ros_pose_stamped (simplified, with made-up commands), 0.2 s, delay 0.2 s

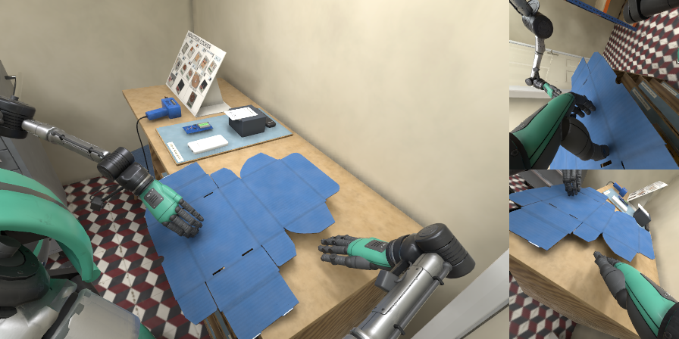R 514 -423 837, -4 -10 -99, 30 95 -11, 28, tips 56 104 74, 26 141 100, 4 153 102, -18 145 97, -39 119 90. L 379 -12 811, 56 -16 -81, 22 97 -4, 70, tips 15 -4 125, 20 -90 125, 4 -89 125, -12 -90 122, -28 -92 108. Base. Camera 114 -427 1366, 63 48 -61, 65 -76 7
right_pose: {position: {x: 0.5136, y: -0.4228, z: 0.8371}, orientation: {x: -0.154, y: -0.987, z: 0.054, w: 0.009}}
right_gripper: {position: 0.0283}
right_thumb: {thumb_x: 0.0559, thumb_y: 0.1037, thumb_z: 0.0742}
right_index: {index_x: 0.0261, index_y: 0.1408, index_z: 0.1004}
right_middle: {middle_x: 0.0041, middle_y: 0.1533, middle_z: 0.1023}
right_ring: {ring_x: -0.0175, ring_y: 0.1446, ring_z: 0.0974}
right_little: {little_x: -0.0390, little_y: 0.1195, little_z: 0.0895}
left_pose: {position: {x: 0.3789, y: -0.0121, z: 0.8110}, orientation: {x: 0.100, y: 0.946, z: -0.055, w: 0.303}}
left_gripper: {position: 0.0701}
left_thumb: {thumb_x: 0.0147, thumb_y: -0.0043, thumb_z: 0.1246}
left_index: {index_x: 0.0201, index_y: -0.0897, index_z: 0.1254}
left_middle: {middle_x: 0.0042, middle_y: -0.0892, middle_z: 0.1252}
left_ring: {ring_x: -0.0123, ring_y: -0.0900, ring_z: 0.1216}
left_little: {little_x: -0.0279, little_y: -0.0916, little_z: 0.1084}
base: {forward: 0.0000, left: 0.0000, turn_left: 0.000}

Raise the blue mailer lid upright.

right_pose: {position: {x: 0.5307, y: -0.3766, z: 0.8059}, orientation: {x: -0.153, y: -0.988, z: -0.009, w: -0.002}}
right_gripper: {position: 0.0285}
right_thumb: {thumb_x: 0.0551, thumb_y: 0.1038, thumb_z: 0.0744}
right_index: {index_x: 0.0263, index_y: 0.1436, index_z: 0.0967}
right_middle: {middle_x: 0.0040, middle_y: 0.1534, middle_z: 0.1021}
right_ring: {ring_x: -0.0174, ring_y: 0.1446, ring_z: 0.0973}
right_little: {little_x: -0.0395, little_y: 0.1214, little_z: 0.0867}
left_pose: {position: {x: 0.3785, y: -0.0121, z: 0.8077}, orientation: {x: 0.100, y: 0.946, z: -0.054, w: 0.302}}
left_gripper: {position: 0.0699}
left_thumb: {thumb_x: 0.0154, thumb_y: -0.0043, thumb_z: 0.1247}
left_index: {index_x: 0.0209, index_y: -0.0895, index_z: 0.1255}
left_middle: {middle_x: 0.0042, middle_y: -0.0894, middle_z: 0.1252}
left_ring: {ring_x: -0.0123, ring_y: -0.0898, ring_z: 0.1216}
left_little: {little_x: -0.0279, little_y: -0.0916, little_z: 0.1088}
base: {forward: 0.0000, left: -0.0001, turn_left: 0.000}
